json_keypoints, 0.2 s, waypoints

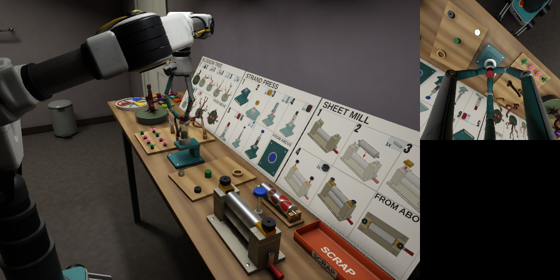R 565 15 174, 0 0 -100, -23 97 0, 17, tips 0 -14 199, 13 7 199, -13 8 199. Base. Camera 305 -928 533, 32 85 -42, 93 -36 0
{"arm": {"points": [565.8, 14.6, 293.7, 569.6, -3.4, 173.7, 561.3, 32.6, 173.7], "thumb": [0.0, -14.4, 198.9], "index": [13.2, 7.5, 199.3], "middle": [-12.9, 7.5, 199.1]}, "base": [0.0, 0.0, 0.000]}

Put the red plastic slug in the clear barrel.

{"arm": {"points": [565.6, 14.5, 289.9, 567.7, 3.9, 169.9, 562.8, 25.2, 169.9], "thumb": [0.0, -4.6, 195.7], "index": [-0.7, -0.7, 193.8], "middle": [0.8, -0.5, 193.7]}, "base": [-0.1, 0.1, 0.000]}
